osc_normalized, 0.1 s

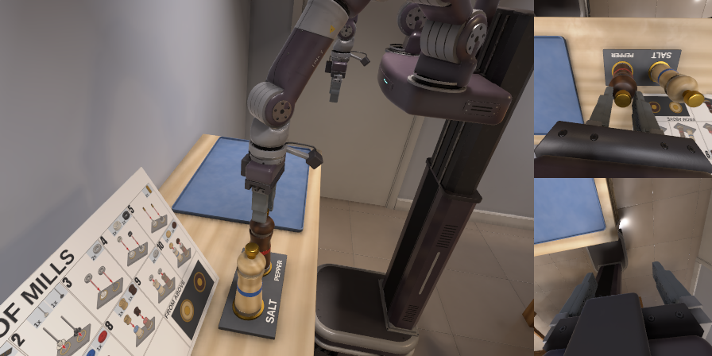R 266 -211 1064, 0 0 -100, 0 -100 0, 94. L 409 489 1017, -1 0 -100, 18 98 0, 33. Base. Camera 346 1034 1431, 9 -85 -52, -98 -16 8

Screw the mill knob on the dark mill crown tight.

[0.000, 0.000, 0.000, 0.000, 0.000, 0.000, -1.00, 0.001, 0.000, 0.002, 0.000, 0.001, 0.333, 0.29, 0.000, 0.000, 0.000]
